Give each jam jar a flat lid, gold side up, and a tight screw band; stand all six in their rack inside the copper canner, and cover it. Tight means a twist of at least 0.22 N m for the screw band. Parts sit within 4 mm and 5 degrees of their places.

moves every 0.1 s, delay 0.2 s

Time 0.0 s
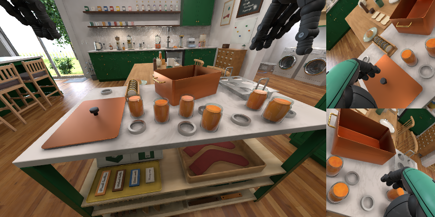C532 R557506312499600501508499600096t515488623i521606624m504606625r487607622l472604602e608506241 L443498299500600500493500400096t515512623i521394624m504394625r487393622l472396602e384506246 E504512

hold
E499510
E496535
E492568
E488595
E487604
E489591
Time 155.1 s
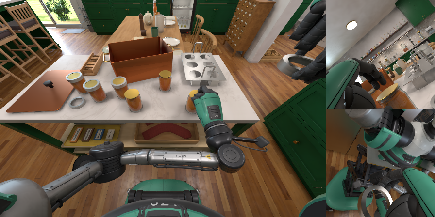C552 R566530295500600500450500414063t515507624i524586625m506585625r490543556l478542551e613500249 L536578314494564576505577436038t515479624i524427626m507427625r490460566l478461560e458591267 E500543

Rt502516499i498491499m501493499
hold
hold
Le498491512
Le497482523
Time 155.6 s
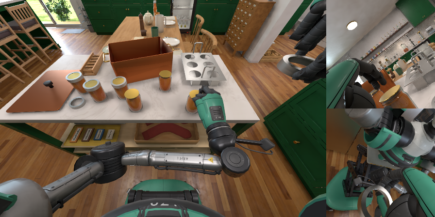C552 R566530295500600500450500414063t516507624i523586625m507585625r490543556l478542551e613500249 L536578313494564576505577436038t515479624i524427626m507427625r490460566l478461560e458591267 E500543

Le497477526
Le499477524
Le500478521
hold
L500499499
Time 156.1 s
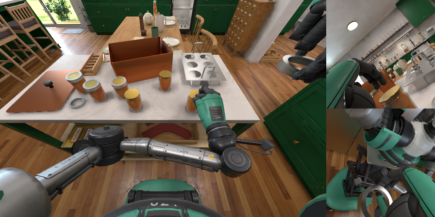C552 R566530295500600500450500414063t516507624i523586625m507585625r490543556l478542551e613500249 L536578314494564577505577436038t515479624i524427626m507427625r490460566l478461560e457581279 E500543

hold
hold
Rt500516499i499491500
R498501501 L498500500
R491510507500497500500e496503512 L486500500e486507497
R484521515500492500500e491504522 L472500500e473517490
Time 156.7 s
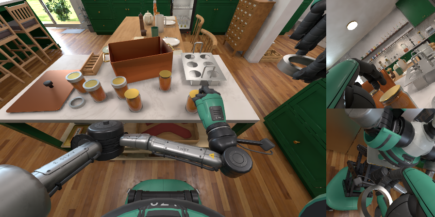C552 R566529295500600500450500414063t516507624i523586625m507585625r490543556l478542551e613500249 L536578313494564576505577436038t515479624i524427626m507427625r490460566l478461560e457580279 E500543

R476532523500489500500e484501530 L460500501e462525482
R470537528500487500500e477498534 L456500501e459526475
R468540529500486500500e471499538 L461500500e464521476
R468541529500485500500e468503539 L470500500e472515480
R469543530501485500500e465507538 L484500500e485508488
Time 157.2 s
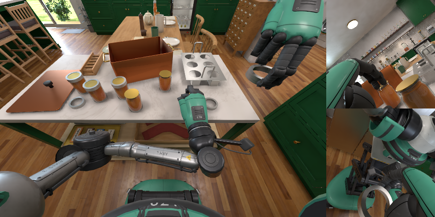C552 R554546307500600500467500406063t516507624i523586625m507585625r490543556l478542551e604501265 L517578314494565576505576435038t515479624i524427626m507427625r490460566l478461560e440590270 E500543

R469542530501486501500e463511537
R470540529501486501500e461513534
R472537526501487500500 L500500500
R477530521501489500500
R483522516501492500500
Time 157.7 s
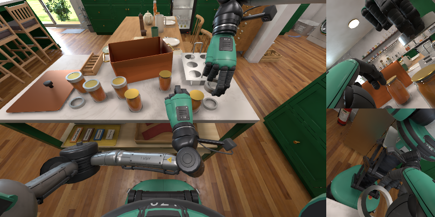C552 R540565321500600499490499401063t516507624i523586625m507585625r490543556l478542551e584507283 L513578314494564576505576436038t515479624i524427626m507427625r490460566l479461560e436592267 E500543

R491512509
R497504503
hold
hold
hold
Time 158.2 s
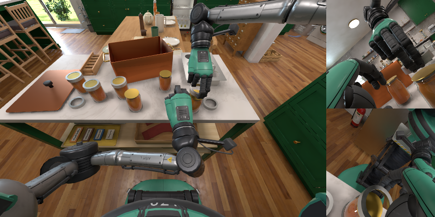C552 R534573327500600500499500400063t516507624i523586625m507585625r490543556l478542551e578511288 L513578314494564576505577436038t515479624i524427626m507427625r490460566l478461560e436592267 E500543

Le498492510
Le497483520
Le497479524
Le498478523
Le500483517
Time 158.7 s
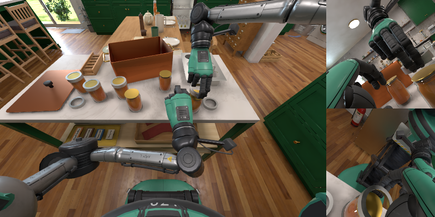C552 R534573327500600500499500400063t516507624i523586625m507585625r490543556l478542551e578511288 L513578314494564577505577436038t515479624i524427626m507427625r490460566l478461560e435587274 E500543

Rt500516499i500492500m499493499
hold
hold
L503505513499501499500t500502500i500498499m500498500e498507493
L505510527497502497500t500508500i500493499m500493500e495515484
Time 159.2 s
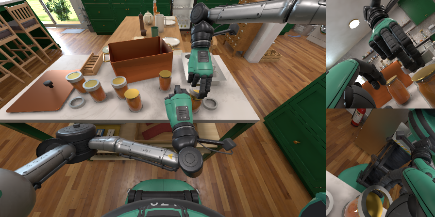C552 R534573327500600500499500400063t515507624i524586625m506585625r490543556l478542551e578511288 L513578314494564576505577436038t515479624i524427626m507427625r490460566l478461560e435583278 E500543

L505513532492507491500t500513500i500487500m500487500e488516481
L504511529487512483500t500517500i500484500m500484500
L502508522484514479500t500516500i500484500m500484500
L501505514483515478500t500511500
L500504508482516477500
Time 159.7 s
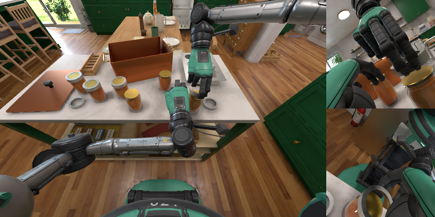C552 R534573327500600500499500400063t515507624i524586625m506585625r490543556l478542551e578511288 L516583326513574566508566425068t515495625i524411625m507411625r490460566l479461560e428588271 E500543

L500503506482516477500
L500502504482516477500e470493491
L501502503482516477500e471491492
L500502503482516477500
L500503503482515477500
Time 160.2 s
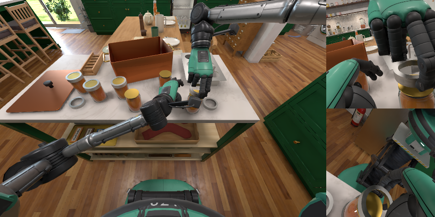C552 R534573327500600500499500400063t515507624i524586625m506585625r490543556l478542551e578511288 L519586329561575527503531405084t515503624i524404625m507404625r490460566l479461560e414586266 E500543

L501503502482515478500
L501502502484514480500
L500501503487511483500
L500501503490508487500
L500501502494504493500
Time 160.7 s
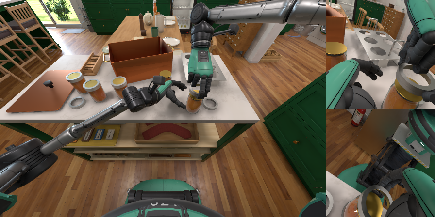C552 R534573327500600500499500400063t515507624i524586625m506585625r490543556l478542551e578511288 L521587328584553492487506401084t515503624i524404625m507404625r490460566l479461560e404580265 E500543

hold
hold
hold
L508504498
L516509497500501499500
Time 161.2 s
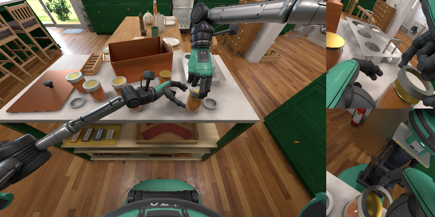C552 R534573327500600500499500400063t515507624i524586625m506585625r490543556l478542551e578511288 L521587329588545484482500402084t515503624i524404625m507404625r490460566l479461560e404579266 E500543

L521512496
L522512496t500498500i500504500m500503500
L520510496t500495500i500506500m500505500
L516507497i500506500m500505500
L509504498t500496500i500506500m500505500
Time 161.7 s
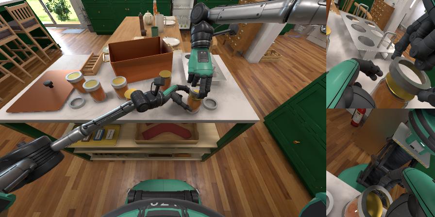C552 R534573327500600500499500400063t515507624i524586625m506585625r490543556l478542551e578511288 L531593327588544483481500402077t515499625i524409625m507407625r490460566l479461560e412584267 E500543

L503502499t500496500i500506500m500505500
Lt500496500i500506500m500505500
Lt500496500i500506500m500505500
Lt500496500i500501500m500505500
Lt500496500m500499500
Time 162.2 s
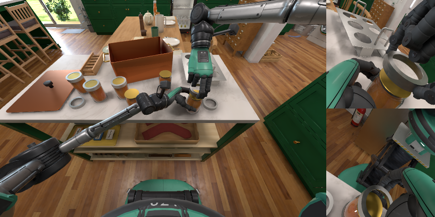C552 R534573327500600500499500400063t515507624i524586625m506585625r490543556l478542551e578511288 L533594326588544483481500402065t515494625i524416625m507413625r490460566l479461560e414586267 E500543

Lt500496500m500499500
Lt500496500
R500500500t501518499i499490500m500492499 Lt500501500i500501500
R499506499t501522498i499488499m500490498 Lt501488499i499508500m500507499r500499499l500500499
R499512498500499501500t501523498 Lt502474496i499514499m499514498r500500497l501500497
R499514498t501524498i499487499m500489498e501504501 Lt503464492i498519498m499518497
